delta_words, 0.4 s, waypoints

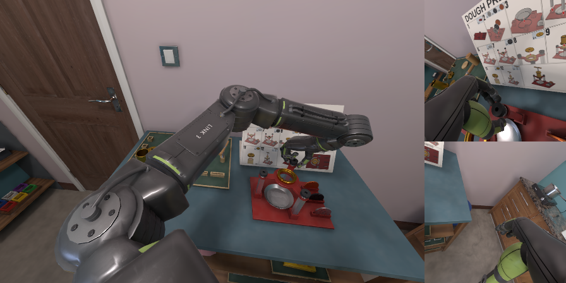R 496 323 -62, 0 100 0, 78 0 63, 96, tips 15 -12 123, 21 106 124, 4 106 125, -13 107 122, -28 104 102. L 297 422 421, 0 100 -1, 59 -1 -81, 30, tips 15 -24 124, 24 -70 126, 6 -70 125, -10 -40 66, -22 -39 59. Base. Head 51 38. Camera 574, 0 62 79, 100 0 0

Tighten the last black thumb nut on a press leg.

R near 1 L right 1 up 2 ccw 32 close 1t500500500i500500500m500500500r500500499l500500500 B500500500
